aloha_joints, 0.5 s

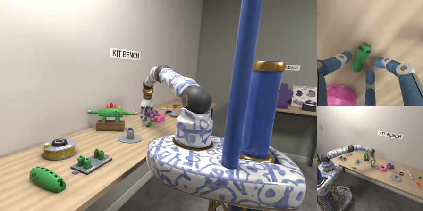R joints 55 70 -10 42 11 65 -52, 400 -559 51, 2 -4 -100, 98 -18 3, 37, tips 0 -45 147, 15 9 147, -15 9 147. Torso joints 590. Base. Camera 56 758 434, 19 -96 -20, -98 -21 6
[0.961, 1.230, -0.181, 0.731, 0.187, 1.142, -0.908, 0.26, 0.000, -0.045, 0.147, 0.015, 0.009, 0.147, -0.015, 0.009, 0.147, 0.590, 0.000, 0.000, 0.000]

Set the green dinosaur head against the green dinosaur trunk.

[0.963, 1.271, -0.178, 0.741, 0.189, 1.093, -0.904, 0.26, 0.000, -0.045, 0.147, 0.016, 0.009, 0.147, -0.016, 0.009, 0.147, 0.590, 0.000, 0.000, 0.000]
